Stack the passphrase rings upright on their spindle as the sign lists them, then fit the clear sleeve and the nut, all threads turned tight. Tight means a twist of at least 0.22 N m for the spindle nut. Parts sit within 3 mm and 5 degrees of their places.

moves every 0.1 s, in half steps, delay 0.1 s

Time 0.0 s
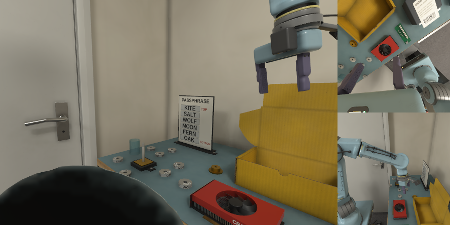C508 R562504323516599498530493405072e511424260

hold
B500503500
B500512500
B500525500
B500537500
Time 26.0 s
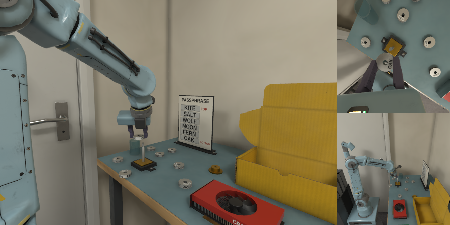C508 R482545393501590544600500497036e444475301

R519512535
R516524529
R507532513
R501536504
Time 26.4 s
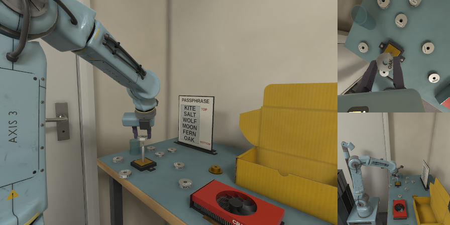C508 R485548398501590544600500497036e450476306

R500538502
R500542500
R500550500
R500552500
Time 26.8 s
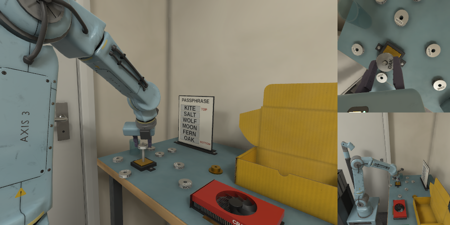C508 R485556398501590544600500497036e452476308

R500550500
R500538500
R500524500500500500515
R500510500
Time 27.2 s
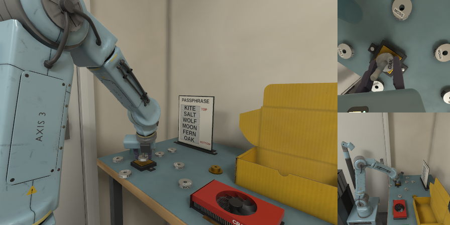C508 R485567398501590544600500497036e457477312

hold
hold
hold
hold
R500480490498500500500
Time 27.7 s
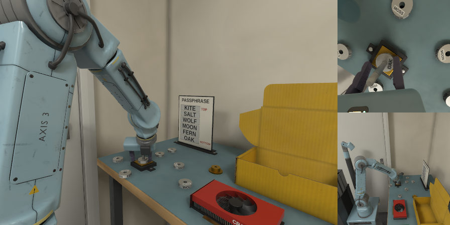C508 R485568398501590544600500497051e457477313

R498462478496500501500
R480460453492500500500
R464470432486500501500
R453480420486500501500
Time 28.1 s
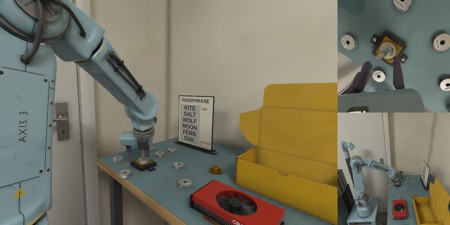C508 R482561391501592540600500497051e451476307

R456492423488500500500
R466506444488500500500
R477516468488500500500
R489514486
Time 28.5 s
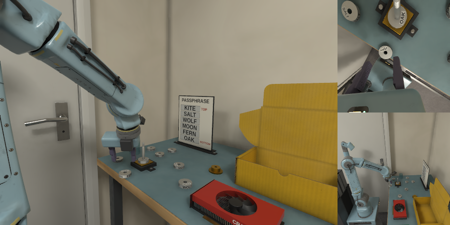C508 R474560377501595531600500497051e438476296

hold
hold
hold
R502520508
R503538516
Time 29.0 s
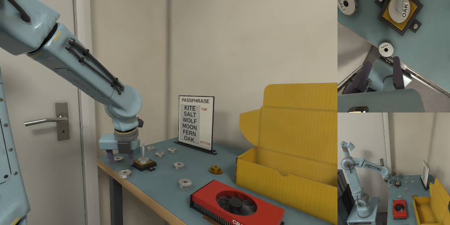C508 R473562376501596529600500497051e439476297

R504540518
R500534512
R500528510
R502522508500500500460
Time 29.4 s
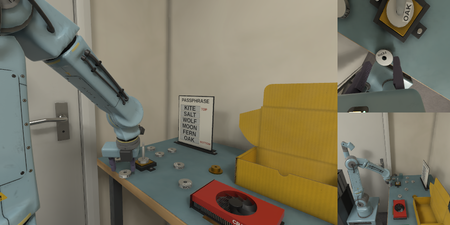C508 R473569379501596529600500497051e444475301

R499512504500500500460
R498504500500500500460
R498498498500500500460
R500498500500500500490
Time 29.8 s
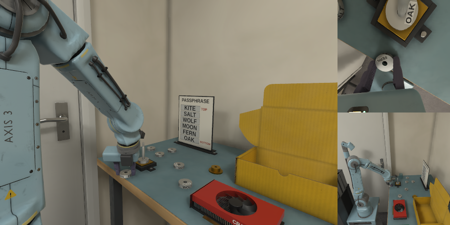C508 R473572380501596529600500497038e446475304

R500500500500500500490
R500500500500500500490
hold
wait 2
R500480502
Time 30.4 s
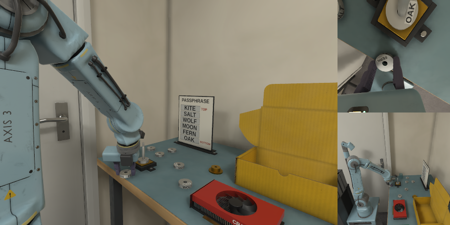C508 R473572380501596529600500497037e446475304

R503458505
R509438513
R515424521
R521418532
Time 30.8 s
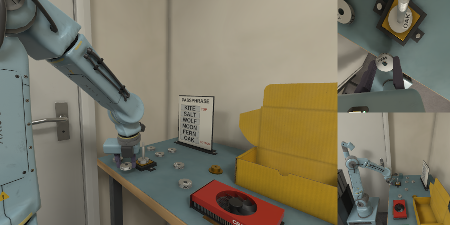C508 R474564381501596529600500497037e443475301

R529422541
R536440554
R539460559
R533486550
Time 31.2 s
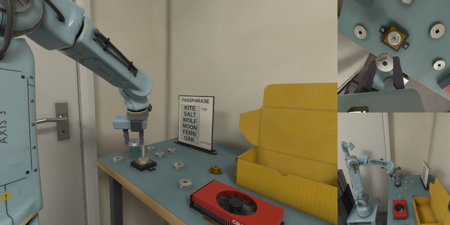C508 R480548390501596529600500497037e447475304

R519506531
R510510516
hold
hold
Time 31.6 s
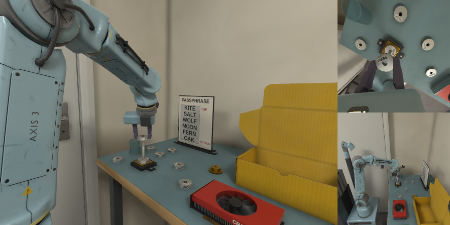C508 R485547398501596529600500497037e454476310

hold
R500510500
R498522500
R498528500
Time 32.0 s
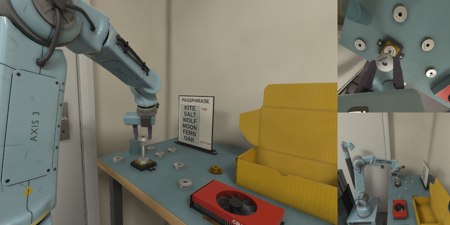C508 R485548398501596529600500497037e454476310

R500530500
R500540500
R500546500
R500546500
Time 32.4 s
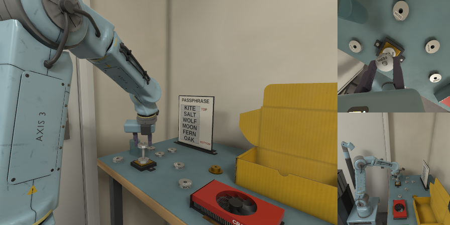C508 R485556398501596529600500497037e456477312

R500542500
R500534500
R500522498500500500513
R500510500
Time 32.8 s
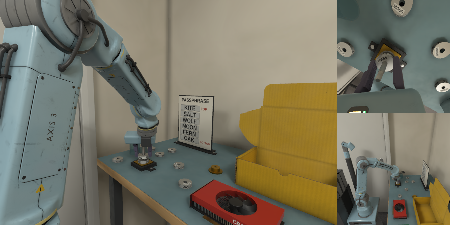C508 R485565398501596529600500497037e459477315

R500502500
hold
hold
hold
R503476495
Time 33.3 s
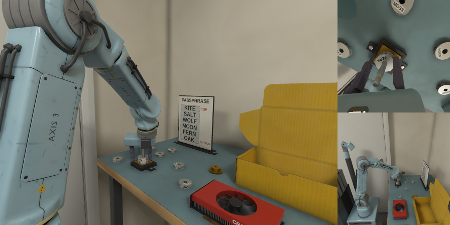C508 R485566398501596529600500497051e460477316

R504448491
R503422487502502500500
R509412486
R539434482502502500500
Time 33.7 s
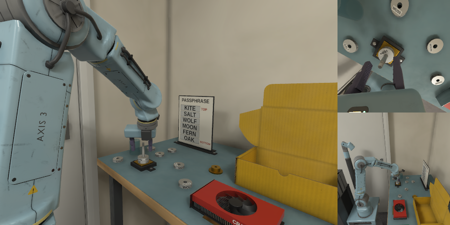C508 R486556397501595530600500496051e455476311

R574468483
R593508485500502500500
R598536488500502500500
R592550489502502500500
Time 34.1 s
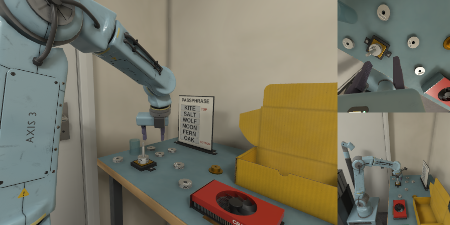C508 R499548393501595531600500495051e457476310

R584554493e563512520
R561548498
R537536501502502500500
R513520503
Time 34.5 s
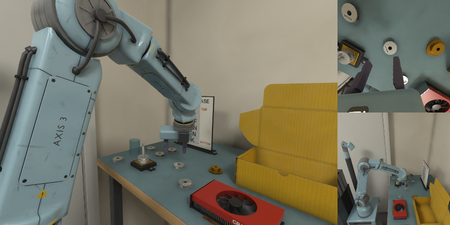C508 R517559391501595531600501494051e470479315

hold
R500500500
hold
R500502500
R497518507
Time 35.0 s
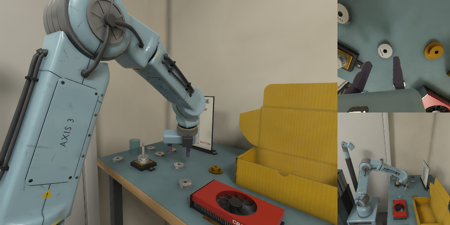C508 R519562391502595532600500494051e472479316

R499536513
R499540515
R499534513
R498528511
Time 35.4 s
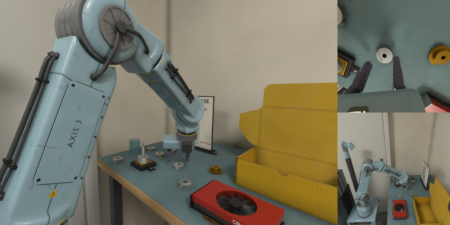C508 R518569394502595532600500494051e476481319

R499520506500500500460
R498512502498500500460
R500504502500500500460
R498500500500500500460
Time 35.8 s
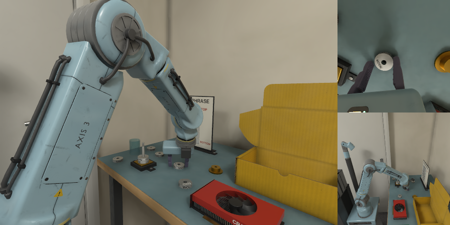C508 R518573395502595531600500493039e477482321

R498500500500500500490
R500500500500500500490
R500500500500500500490
hold
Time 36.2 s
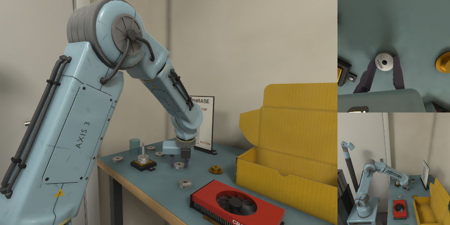C508 R518573395502595532600501493038e477482321

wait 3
R498480500
R492460500
R480442500
R468430503500498500500
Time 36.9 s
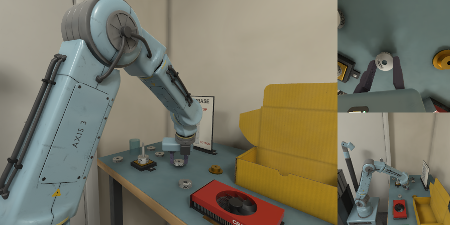C508 R517568395502595532600500493038e475481319

R454426503
R442428506500498500500
R428440507500498500500
R420456506500498500500
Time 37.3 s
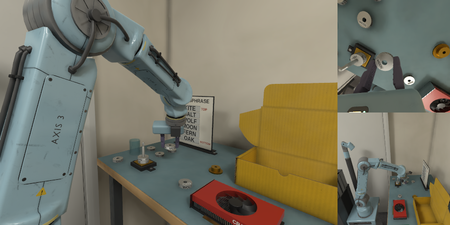C508 R508553396502595532600500495038e464478315

R414470508500498500500
R420484506
R442500506500498500500
R464510503
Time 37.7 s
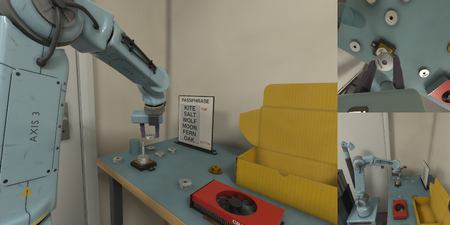C508 R488546398502595532600499496038e453476309

R482510502
hold
hold
R502514500
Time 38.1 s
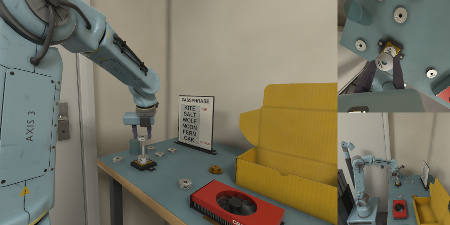C508 R485547398502595532600500497038e453476309

R502526498
R502534498
R500538500
R500546502
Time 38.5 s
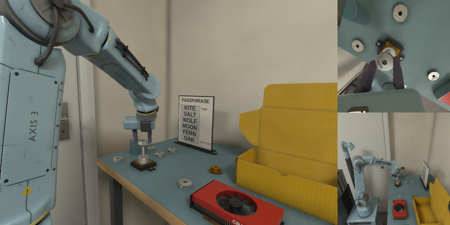C508 R485553398502595532600499497038e455476311

R500548500
R500538500
R500526500500500502512
R500514500
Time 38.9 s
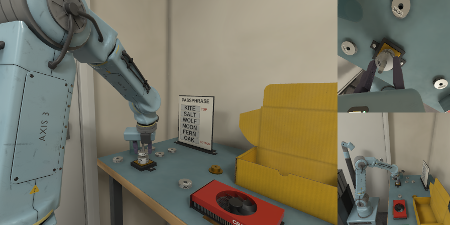C508 R485562398501595532600500497039e458477314

hold
hold
hold
hold
R505480493
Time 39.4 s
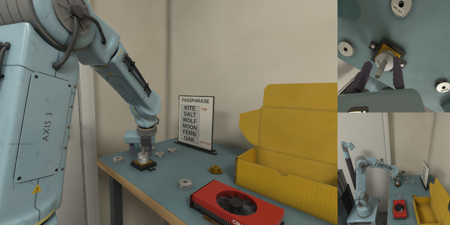C508 R485563398501595532600500497050e458477314

R511458485500502500500
R521440471500506500500
R530432459498510500500
R543452442498512500500
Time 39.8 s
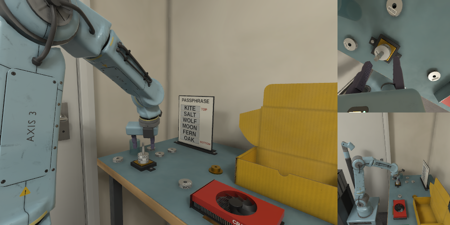C508 R489551392502595531600500493050e452476307

R558480433498512498500
R565504429498510498500
R566516431498508500500
R567526431498508500500
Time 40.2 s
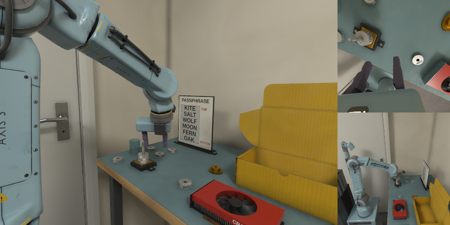C508 R503550377504595530599500485050e449475303

R566530433500508500500
R564534436500508500500
R559534441498508500500
R543534461498508498500
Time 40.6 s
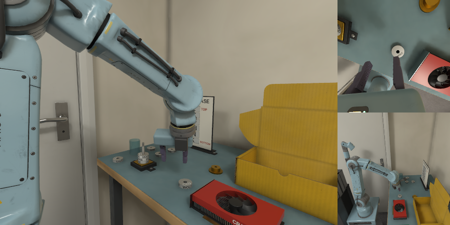C508 R516557363506595529598501479050e452475303

R528530478498508498500
R511516494
R504506499500502500500
R500500500
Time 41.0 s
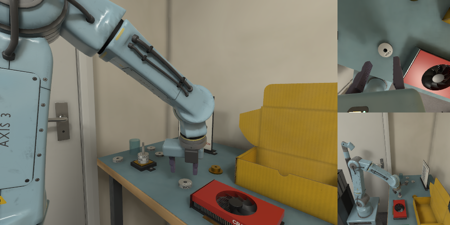C508 R520562360507596528597500476050e455476304

hold
R500502502
R502518508
R501536514
R503540514
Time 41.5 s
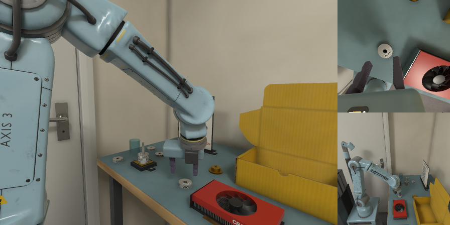C508 R520563360507596528597500475050e456476305

R502534512
R502528510
R502522508500500500460
R499512504500500500460
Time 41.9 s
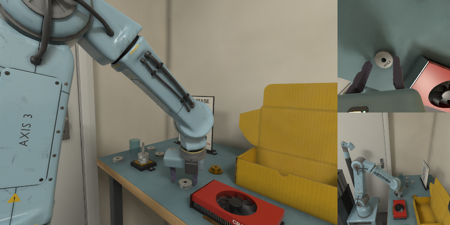C508 R521571363507596528597500476050e462477308

R498504502500500500460
R500500500500500500460
hold
hold
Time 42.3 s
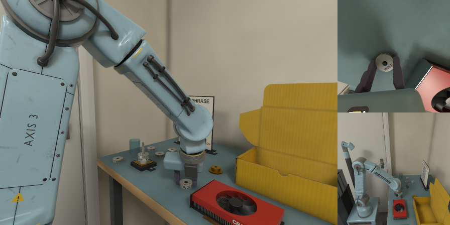C508 R520573364507596528597500476036e463477309

hold
hold
R496482503
R491462506500498500500
